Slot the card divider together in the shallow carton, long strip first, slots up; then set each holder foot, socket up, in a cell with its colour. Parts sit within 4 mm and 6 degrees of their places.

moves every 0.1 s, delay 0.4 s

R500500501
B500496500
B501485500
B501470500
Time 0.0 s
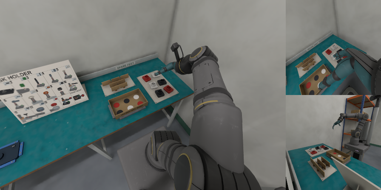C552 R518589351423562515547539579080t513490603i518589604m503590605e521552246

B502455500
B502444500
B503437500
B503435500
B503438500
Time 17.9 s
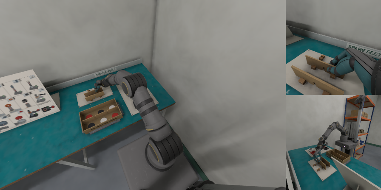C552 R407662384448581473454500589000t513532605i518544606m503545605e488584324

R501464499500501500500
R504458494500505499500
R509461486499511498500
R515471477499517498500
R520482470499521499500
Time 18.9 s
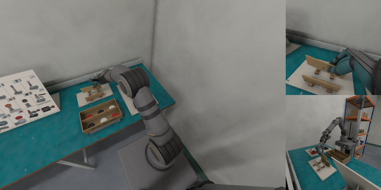C552 R411645378445581481469501595000t513531605i518543606m503544605e491567312

R524500462501524500500
R524501462501524500500
R524501463501524500500
R524501463501524500500
R523501463501525500500
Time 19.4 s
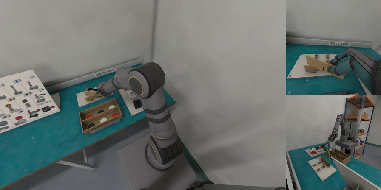C552 R421644363443582501505502600000t513531605i518543606m503544605e500557303

R523502463500525500500
R522504464500525500500
R520507467500523501500
R518510470501522501500
R513510479501516500500
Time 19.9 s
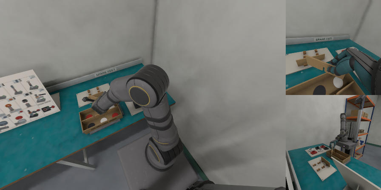C552 R432645348447582523539500592000t513531605i518543606m503544605e500552293

R507507488500509500500
hold
hold
hold
R500502502500501500500
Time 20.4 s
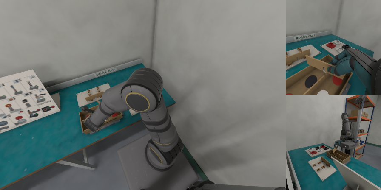C552 R441647335457581540567499574000t513531605i518543606m503544605e497553291

R500505502
R501508502
R501510501500501500500
R500511500500504500500t500509497i499494498m501497499
R499512499500508500500
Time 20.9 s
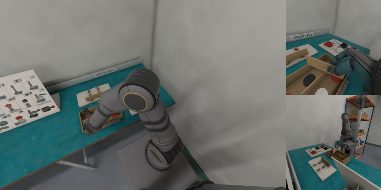C552 R441648334458581541569499572000t513531605i518543606m503544605e496553291

R497513498500514500500
R497514497500518500500
R497515497500520500500
R497517497500519500500
R498517498500514500500
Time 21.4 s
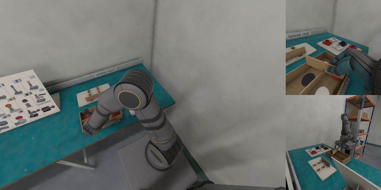C552 R441653334461581544574499568000t512532605i518544606m503545606e492556294

R499517499500509500500
R500513500
R500509501
hold
hold
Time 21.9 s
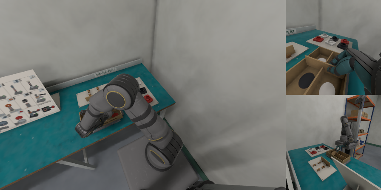C552 R440660332473581553588499547000t512532604i518544606m503545606e482564299

hold
R500501500500501500500
R500501500500503500500t501507498i500495498m500498499
Rt500502500i500498500m500499500
Rt500499500i500501500m500501500
Rt500499500i500502500m500501500
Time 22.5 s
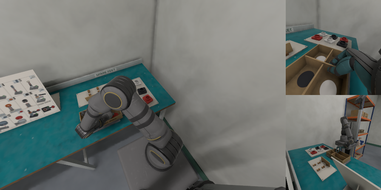C552 R440663333474581553589499545000t512532604i518544606m503545606e479567300

Rt500498500i500502500m500502500
Rt500498500i500503500m500503500
Rt500495500i499507500m500507500
R500499500t500496500m500506500
Rt500498500m500504500
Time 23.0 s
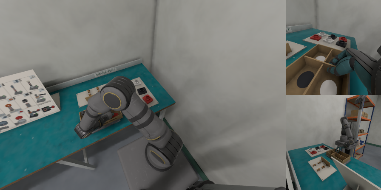C552 R440663332476581554591499542003t513530605i518545606m503546606e479568300

Ri500502500
hold
hold
R501486501t500499500i500502500m500501500
R500473502500499500500
R499465504500495500500
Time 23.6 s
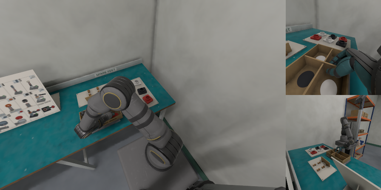C552 R440663332476581554591499542014t513526605i517552606m503553606e479568300

R497469508500490500500
R494477513500484500500
R491484518500480500500
R489490522500478500500
R488494524499477500500
R488497524499476500500
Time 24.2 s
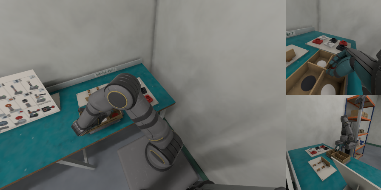C552 R439654333473581553588499547016t513525605i517554606m503554606e484562298

R487498524500476500500
R487499524500476500500
R487500524500477500500
R487500525500477500500e512499509
R487499524500477500500
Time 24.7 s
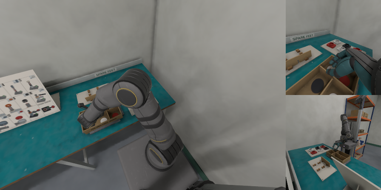C552 R434649341459581541570499572016t513525605i517554606m503554606e491557297

R487499524500476501500
R487499524499476501500
R487500524499476500500
R487500525499477500500
R486500525500477500500
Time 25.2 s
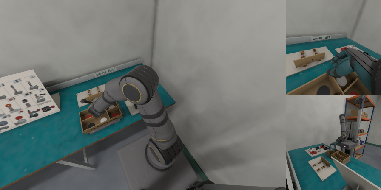C552 R428649351447581525541499591016t513525605i517554606m503554606e496556299

R486500525500477501500
R486501524500476500500
R486502524500476500500
R486503524500476500500
R486505524500477501500
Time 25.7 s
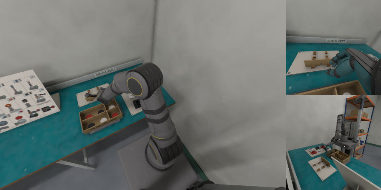C552 R421649360442582504507500600016t513525605i517554606m503554606e498558305

R487508522499477501500
R489510519500479501500
R493508513500485500500
hold
R500501502
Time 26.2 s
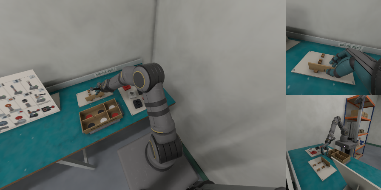C552 R415650370445582484472500596016t513525605i517554606m503554606e502566317

hold
hold
R501508500
R501516499500500501500
R501523499
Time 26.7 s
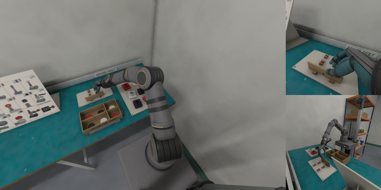C552 R412653374449582473453500588016t513525605i517554606m503554606e504575325

R500523499
R500516500
hold
hold
Rt500504500i500495500m500496500
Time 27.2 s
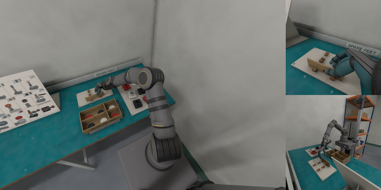C552 R413659374449581473453500588016t513525605i517554606m503554606e505578328

Rt500507500i500493500m500494500
Ri500493499m500494499
Rt500506499i500492499m500494499
Rt500506500i500493500m500494500
Rt500503500m500495500
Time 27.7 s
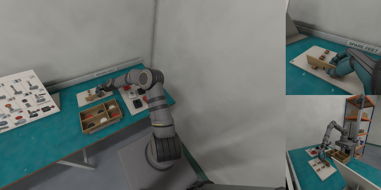C552 R412662374448581473454500589013t513527605i517552606m503552606e505581329

Rt500503499i500498499m500500499
Rt501508497i500496498m500500499
Rt501509496m500500498
Rt501510497i500494498m500497499
Rm500496499
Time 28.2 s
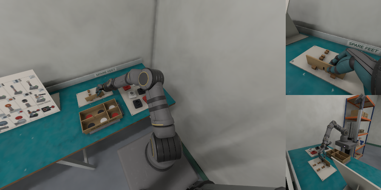C552 R412662374448581473454500589001t513531606i518544606m503545606e505581329

Rt501508498
hold
hold
R501494500
R501486500
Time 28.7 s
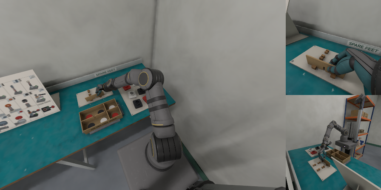C552 R412662374448581473454500589000t513533605i518545606m503546606e505581329

R501472500
R500462499499501500500
R501459492499506500500
R504466484499513500500
R506477474500519500500
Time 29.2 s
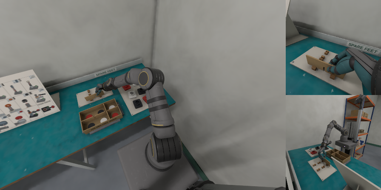C552 R413659374448581473454500589000t513532605i518544606m503545606e505580329

R507486469500522500500
R508493465500523500500
R508497465500524500500
R509499464500524500500e481480453
R509499464500525499500e486485460
